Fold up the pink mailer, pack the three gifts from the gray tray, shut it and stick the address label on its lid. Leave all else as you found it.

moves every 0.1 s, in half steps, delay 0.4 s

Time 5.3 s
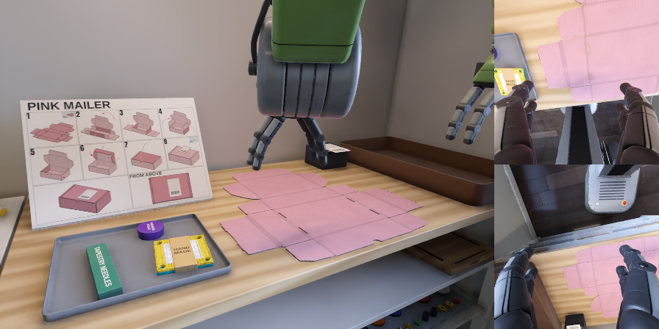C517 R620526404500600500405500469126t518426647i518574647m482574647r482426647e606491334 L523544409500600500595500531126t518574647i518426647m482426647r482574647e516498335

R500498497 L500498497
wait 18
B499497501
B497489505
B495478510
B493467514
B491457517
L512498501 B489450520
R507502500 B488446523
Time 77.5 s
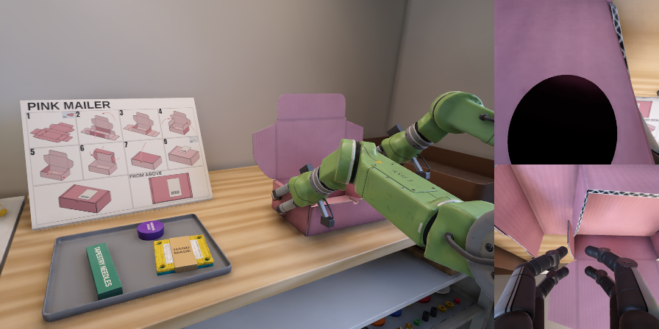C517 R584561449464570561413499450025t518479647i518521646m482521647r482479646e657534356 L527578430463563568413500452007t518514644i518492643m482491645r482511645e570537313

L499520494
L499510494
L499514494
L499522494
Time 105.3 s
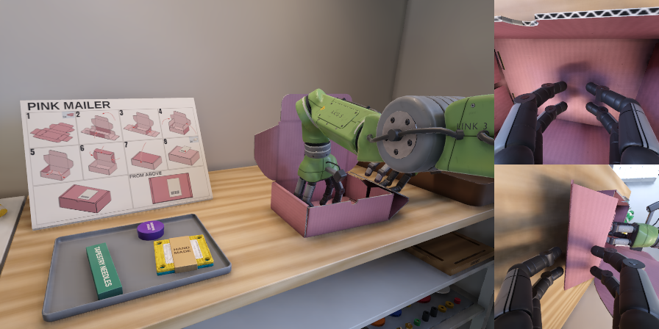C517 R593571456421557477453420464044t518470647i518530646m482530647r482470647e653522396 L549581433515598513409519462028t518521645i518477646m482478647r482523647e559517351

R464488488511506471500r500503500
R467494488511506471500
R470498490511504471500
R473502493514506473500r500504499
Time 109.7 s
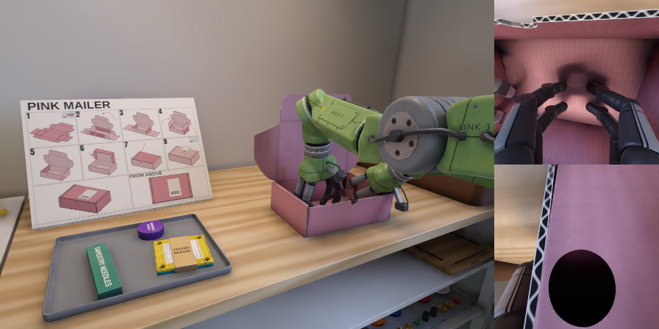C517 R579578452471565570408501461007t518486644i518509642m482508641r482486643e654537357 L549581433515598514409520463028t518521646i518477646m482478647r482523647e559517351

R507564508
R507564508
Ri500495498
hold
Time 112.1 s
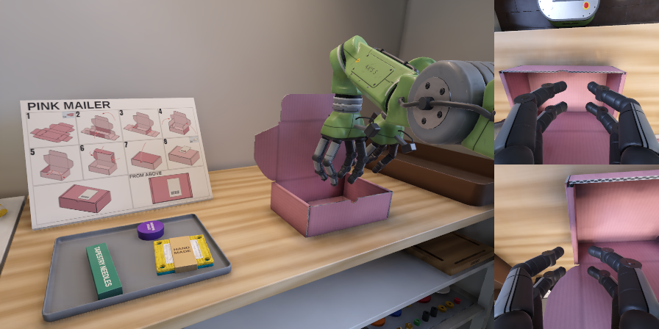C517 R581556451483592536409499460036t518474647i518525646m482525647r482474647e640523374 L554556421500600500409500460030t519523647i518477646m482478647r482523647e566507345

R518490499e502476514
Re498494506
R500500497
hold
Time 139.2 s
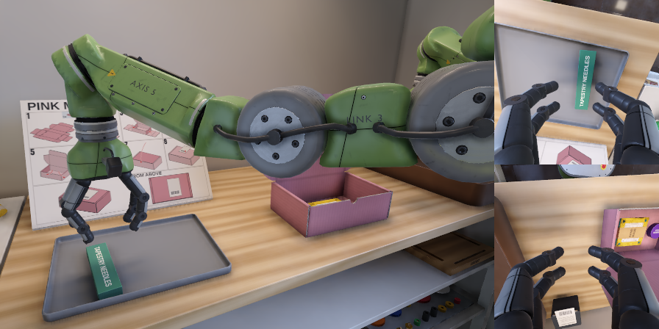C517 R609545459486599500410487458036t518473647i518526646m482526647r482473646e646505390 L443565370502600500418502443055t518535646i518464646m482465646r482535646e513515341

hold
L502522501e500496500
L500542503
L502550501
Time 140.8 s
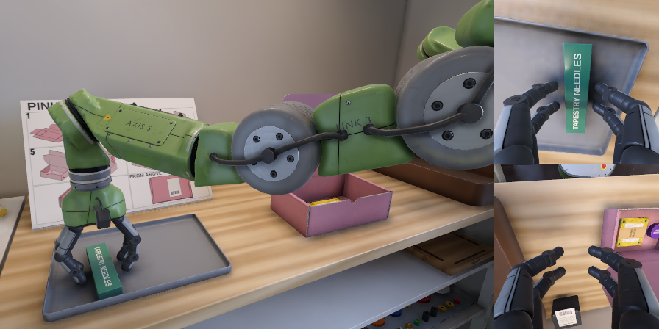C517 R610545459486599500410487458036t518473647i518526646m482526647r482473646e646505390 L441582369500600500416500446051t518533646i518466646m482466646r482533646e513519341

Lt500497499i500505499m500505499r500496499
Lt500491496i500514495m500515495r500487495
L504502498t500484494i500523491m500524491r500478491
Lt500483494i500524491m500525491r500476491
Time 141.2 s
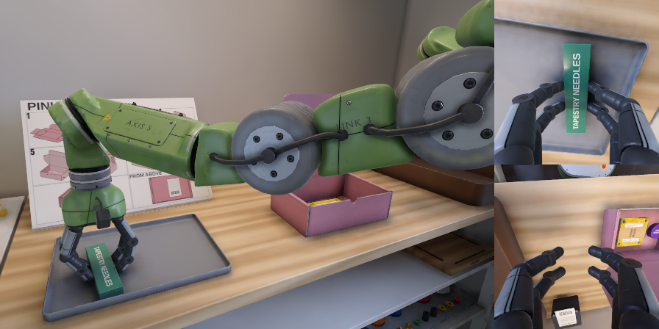C517 R610545459486599500410487458036t518473647i518526646m482526647r482473646e646505390 L440582369500600500416500446032t518523647i518475647m482475647r482523647e513519341

L504498498t500484494m500524491r500477491
L504486498
L501468498
L500438500
L504422498
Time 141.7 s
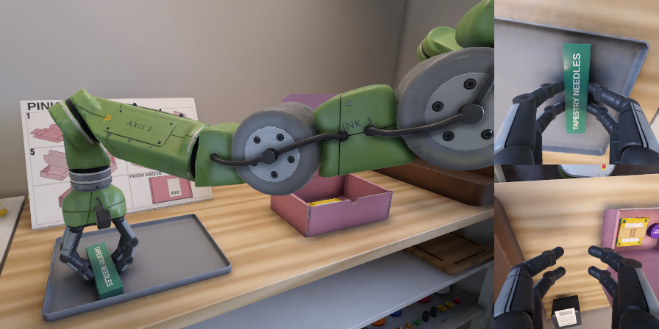C517 R609545459486599500410487458036t518473647i518526646m482526647r482473646e646505390 L441582369500600500416500446029t518521646i518477646m482477646r482522646e513520341

L504446498
L503478500
hold
hold
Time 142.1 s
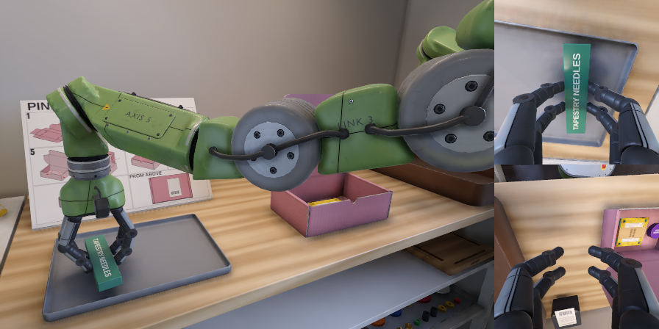C517 R609545459486599500410487458036t518473647i518526646m482526647r482473646e646505390 L440576369500600500416500446029t518521646i518477646m482477646r482522646e513518341

L524472508501492498500e513488502
L553448516501484498500
L577458527500474500500
L597486534500468500500
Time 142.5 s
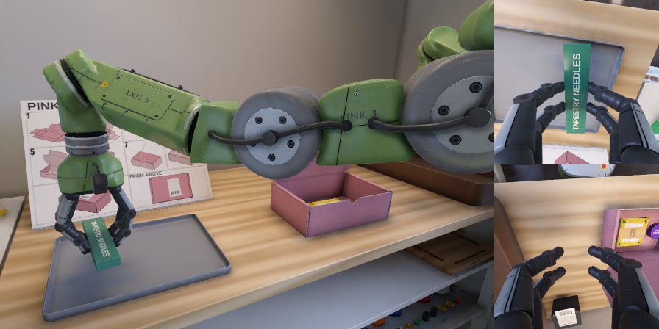C517 R609545459486599500410487458036t518473647i518526646m482526647r482473646e646505390 L441569369500600500416500446029t518521646i518477646m482477646r482522646e512515341

L603494538500464500500
L603496538500464497500
L602496537500464497500
L602496537500464497500
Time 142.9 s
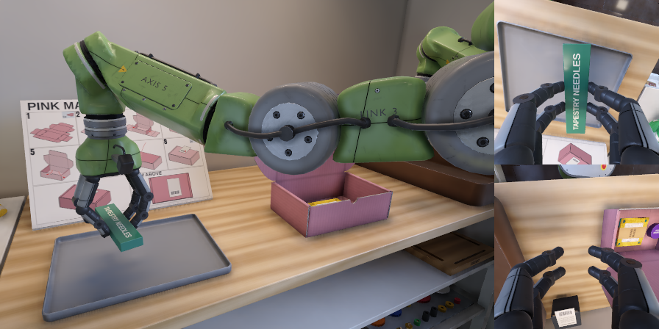C517 R609545459486599500410487458036t518473647i518526646m482526647r482473646e646504390 L450562372500600500423500437029t518521646i518477646m482477646r482522646e520514341

L604494537501464496500
L604494537501464496500
L603496536500464497500
L602496537500462497500e547502490
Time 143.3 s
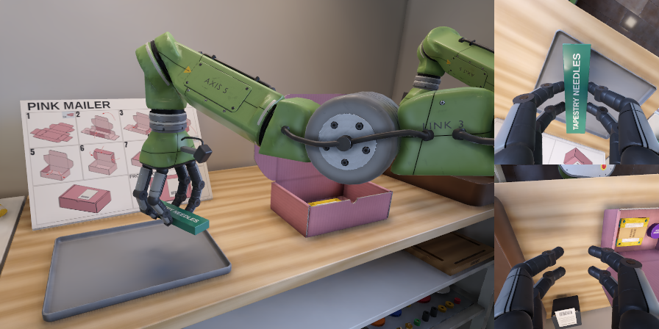C517 R609545459486599500410487458036t518473647i518526646m482526647r482473646e646504390 L474561382499600500445499416029t518521646i518477646m482477646r482522646e539516340

L602496537501462498500
L603496538500464497500
L602496540500464497500
L600498539501464498500
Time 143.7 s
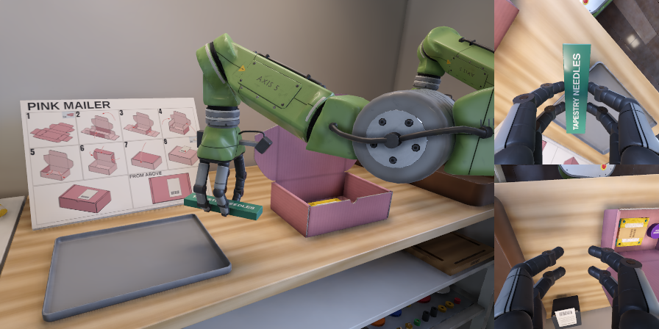C517 R610545459486599500410487458036t518473647i518526646m482526647r482473646e646504390 L496560391499600500470500405029t518521646i518477646m482477646r482522646e551515337

L602500540501464498500
L601498542500464497500
L601498542500464497500
L598500542501464498500
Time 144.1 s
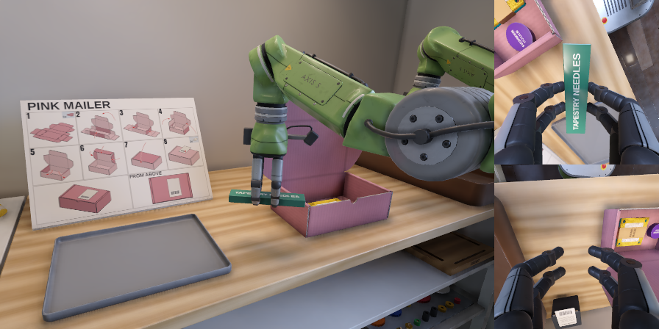C517 R610545459486599500410487458036t518473647i518526646m482526647r482473646e646504390 L515559399499600500494500400029t518521646i518477646m482477646r482522646e557513336

L595500550501466498500
L588500559501472498500
L572500575502482497500
L555504587501490498500
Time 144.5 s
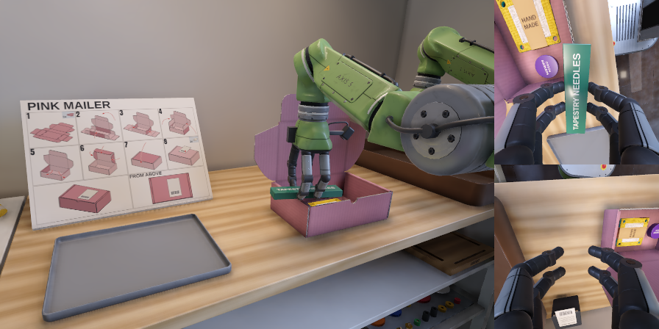C517 R610545459486599500410487458036t518473647i518526646m482526647r482473646e646504390 L539559409499600499524500403029t518521646i518477646m482477646r482522646e563512338

L543514591
L536530586
L523562554
L510584520
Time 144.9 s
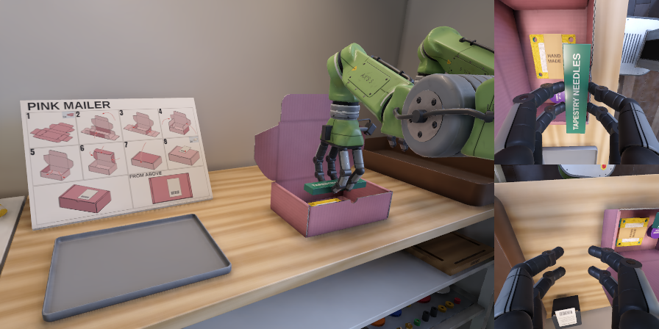C517 R610545459486599500410487458036t518473647i518526646m482526647r482473646e646504390 L555560422500600499540500408029t518521646i518477646m482477646r482522646e564510347

L503572502
L500542497
L500518497
L498506499503500500500
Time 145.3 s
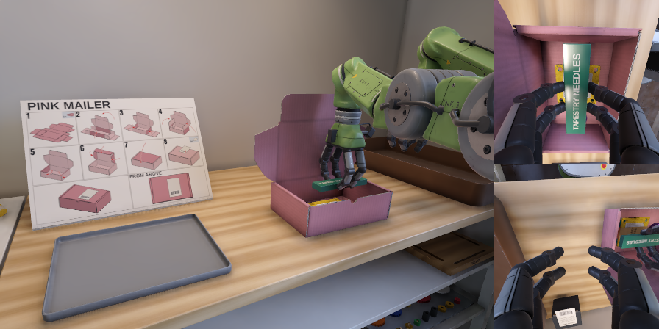C517 R610545459486599500410487458036t518473647i518526646m482526647r482473646e646505390 L562568439500600498542498409029t518521646i518477646m482477646r482522646e566510363

hold
hold
hold
hold
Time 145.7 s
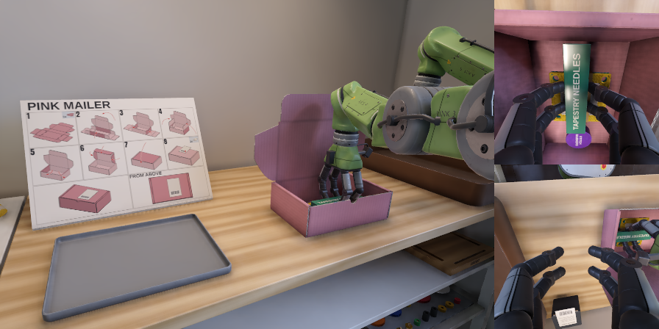C517 R610545459485599500410487458036t518473647i518526646m482526647r482473646e646504390 L562579439500600499542499409029t518521646i518477646m482477646r482522646e566515363

L499498494
hold
hold
hold
Lt500492497i500512496m500512496r500488496
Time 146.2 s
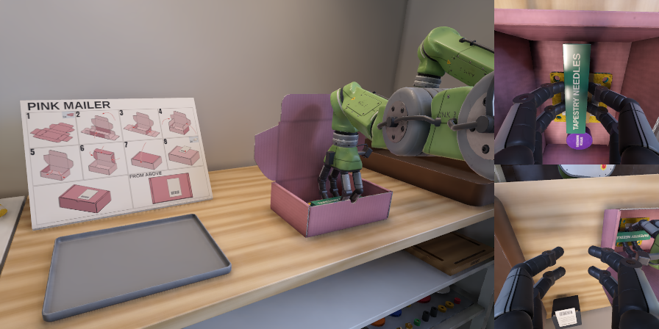C517 R610545459485599500410487458036t518473647i518526646m482526647r482473646e646504390 L562579440500600500542500409029t518521646i518477646m482477646r482522646e566515362

Lt500501500i500501500m500501500r500499500
Li500499500m500499500r500501500
L500498497t500501500i500499500m500499500r500501500
Lt500501500i500498500m500498500r500501500
Lt500502500i500498500m500498500r500502500
Lt500503500i500497500m500497500r500503500
Lt500503500i500498500m500498500
Lt500503500i500499500r500502500
Lm500499500r500502500
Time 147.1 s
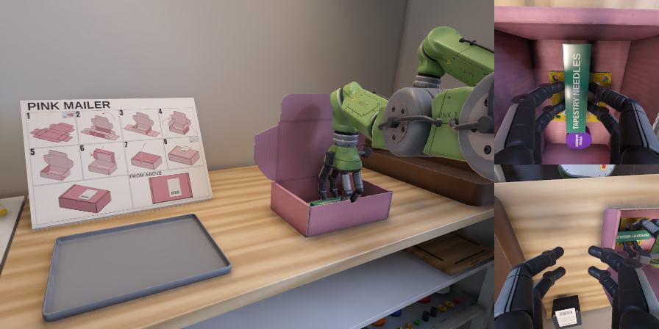C517 R610545459485599500410487458036t518473647i518526646m482526647r482473646e646504390 L562579439500600500542500409035t518524646i518474646m482474646r482525646e566515362

L500488497
L500470497i500499500
L501446496
L503422492
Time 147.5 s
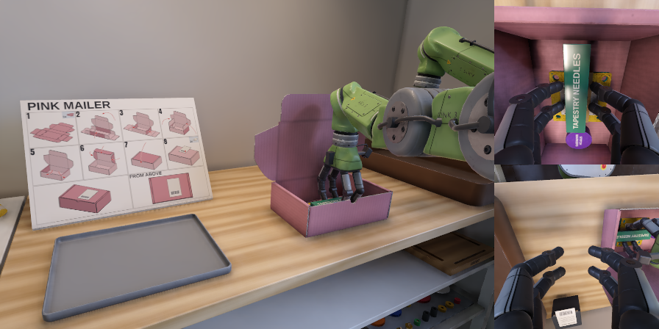C517 R610545459485599500410487458036t518473647i518526646m482526647r482473646e646504390 L562579439500600500542500409041t518528646i518472646m482472646r482528646e566515362

L508414479
L517418460e506476475
L517440460e506490475
L509472477
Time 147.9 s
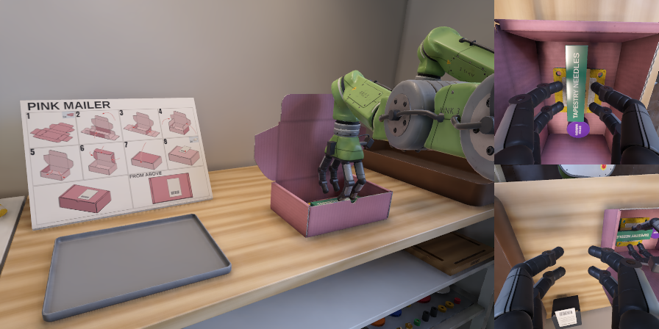C517 R610545459485599500410487458036t518473647i518526646m482526647r482473646e646504390 L562570439500600501542500409042t518529646i518471646m482471646r482529646e566512361

hold
hold
hold
L500498497
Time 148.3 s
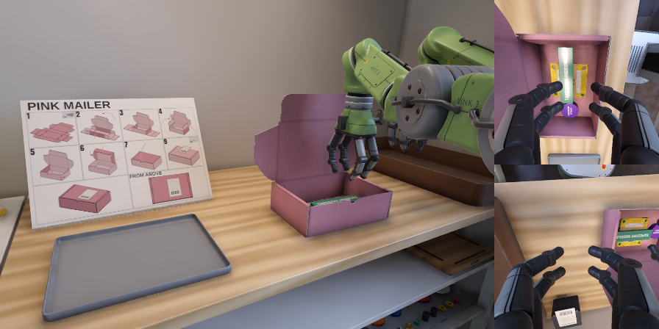C517 R610545459485599500410487458036t518473647i518526646m482526647r482473646e646504390 L565555432500600501542501409042t518529646i518471646m482471646r482529646e567507356

B499500501
B491499508
B478497519
B470496526
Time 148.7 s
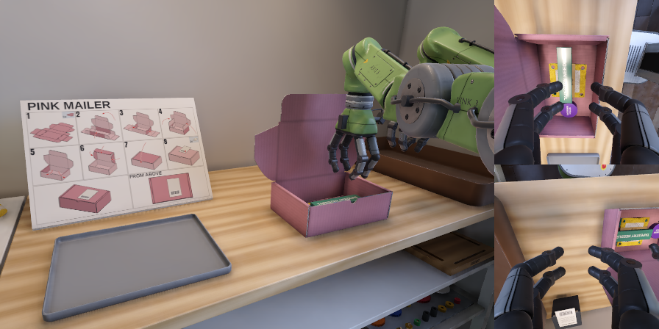C517 R610545459486599500410487458036t518473647i518526646m482526647r482473646e646504390 L565556432500600500542500409042t518529646i518471646m482471646r482529646e567507356

B473497523
B485498512
hold
hold
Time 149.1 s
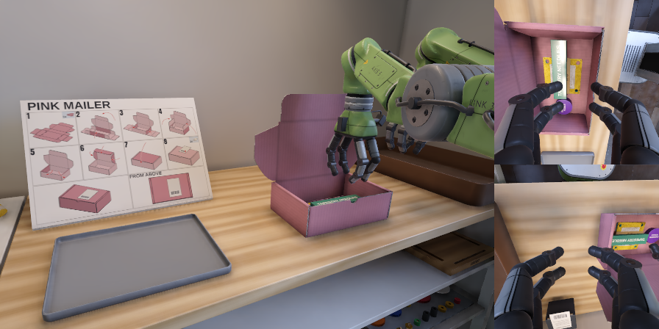C517 R606545452486599499412487454036t518473647i518526646m482526647r482473646e647504383 L563556423500600500546499411042t518529646i518471646m482471646r482529646e569507346

hold
hold
hold
hold
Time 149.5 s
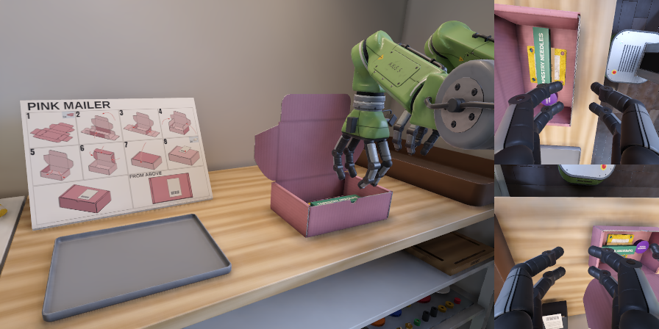C517 R606545447485599499413487452036t518473647i518526646m482526647r482473646e647504381 L563555417500600500548500412042t518529646i518471646m482471646r482529646e570507342

hold
hold
hold
R484482505508474499500t500503500i500499501m500498500r500502500 L479486502502530504500t500498500i500501500m500502500r500498500
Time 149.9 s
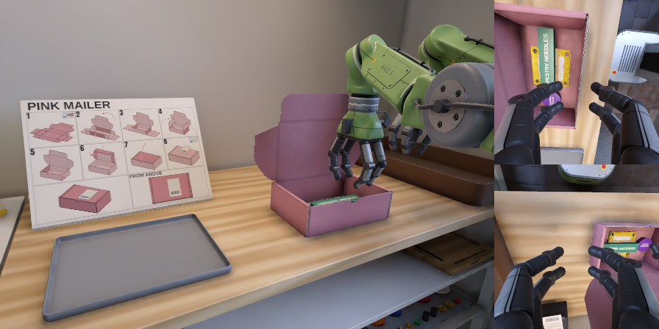C517 R606545447485599500413487452036t518473647i518526646m482526647r482473646e647504381 L563555418500600500548500412042t518529646i518471646m482471646r482529646e570507342

R472460504517446497500t500503499i500498499m500497499r500503499 L460468498502558507500t500495500i500504500m500505500r500496500
R468452504520436500500t500508498i500490498m500490498r500510498 L451462496503568510500r500496500
R466456505520436500500t500501500i500499500m500499500r500501500 L451464499503570510500t500496500i500504500m500504500r500496500
R467456508519438501500t500505499i500493499m500493499r500507499 L450464501503570510500
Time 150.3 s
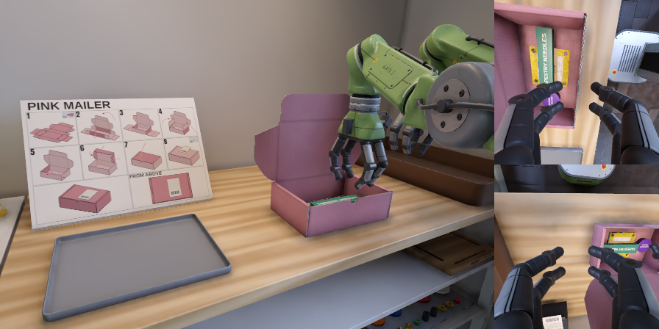C517 R604544449486599500417488445036t518474647i518526646m482526647r482474646e646504382 L561555418499600501540501408041t518528646i518471646m482472646r482529646e570507342

R467456511519438504500t500498501i500503501m500503501r500498501 L452466502503570510500t500493498i500509497m500510497r500490497
R468462516519438504500 L453468500503570510500t500499500i500501500m500501500r500499500
R469466522520436503500 L451466499503568510500t500502501i500500501m500498501
R469474532520438500500 L451464499507568508500
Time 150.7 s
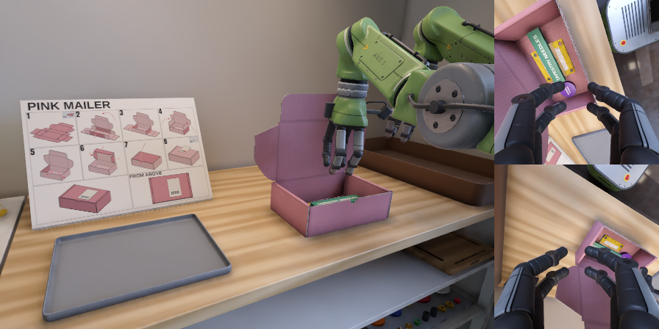C517 R597534450484598508453499412025t518479646i518520646m482521646r482479646e642503384 L550546418494600505488504401032t518523646i518475646m482477646r482524646e567507343

R469484546522440494500 L451464499508570506500i500499501r500502501
R469492559524440491500 L450466498508570506500e474492501
R474496560523444492500 L450466501508568503500
R486496537515464496500 L450466501509570501500
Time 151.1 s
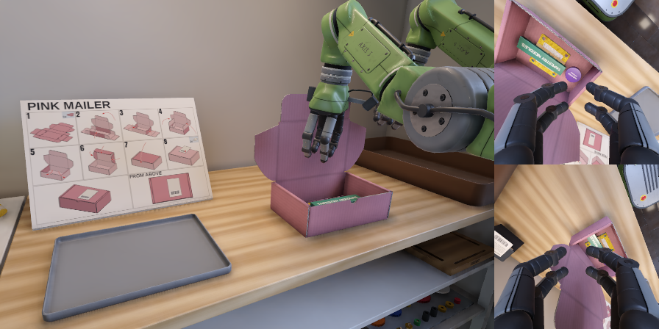C517 R590527455478597512493511401029t518478647i518523646m482523646r482478646e640503387 L541540419492599511445504417029t518522647i518478646m482478646r482522646e564508343

R496496512 L450464501510570503500e464480508
Re498514503 L454468501510570507500e468472506
L461472506509570509500e469472515
L469482515506568512500e475482521
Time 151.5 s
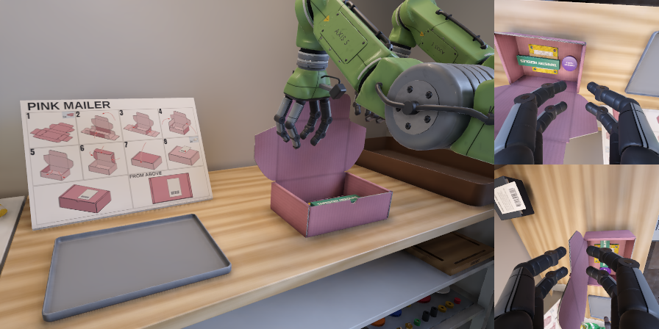C517 R584526467477596517537525410029t518477647i518523646m482523646r482478646e633503398 L528532419499598521408507463030t518523647i518477647m482477647r482523647e557507344

Re499496502 L477488525507566518500e479496529
L483496530506566522500
L488496531507566525500
L488496531507566525500
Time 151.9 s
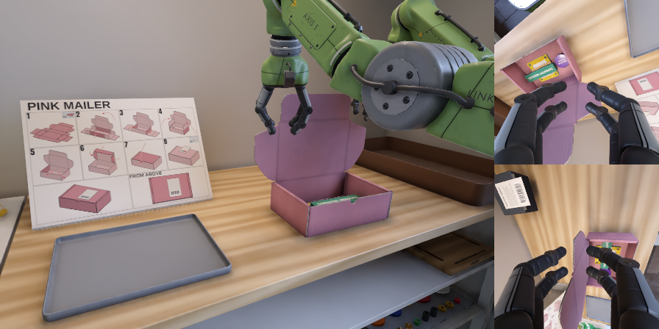C517 R584526467477596518537526411029t518477647i518523646m482523646r482478646e633504399 L519526421506597525401502515030t518523647i518477647m482477647r482523647e550501346

L488498531508566523500
R502498497 L488498531508566523500
L488498526506560522500
L494498515504536515500
